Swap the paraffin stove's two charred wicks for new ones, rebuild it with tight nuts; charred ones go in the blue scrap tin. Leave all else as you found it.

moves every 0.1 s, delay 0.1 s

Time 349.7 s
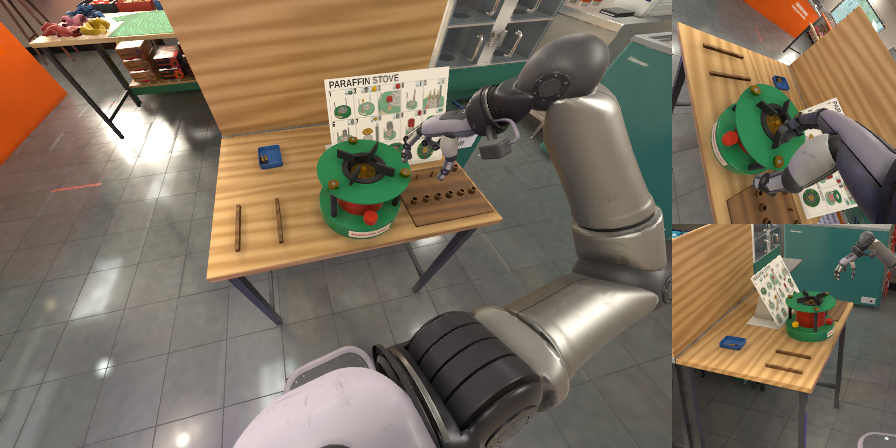C555 R542569332500600500430500572061t513502604i520576605m506576605r491534555e599573277 E478555

hold
hold
hold
hold
hold
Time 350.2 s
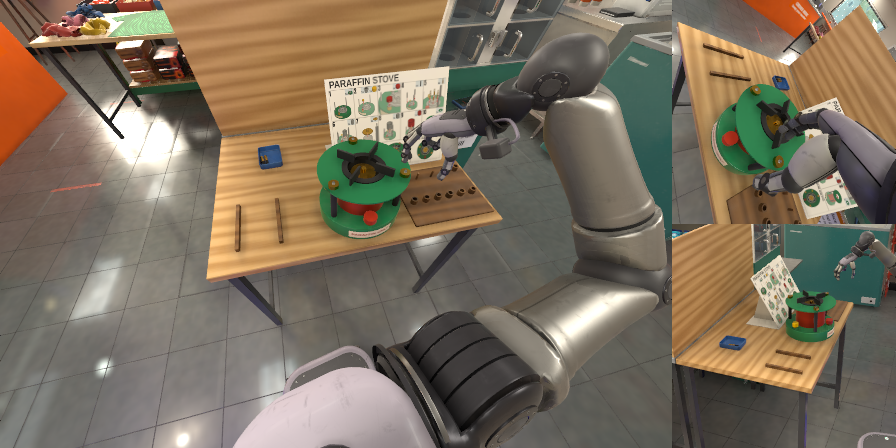C555 R542569332500600500430500572061t513502604i520576605m506576605r491534555e599573277 E478555

done
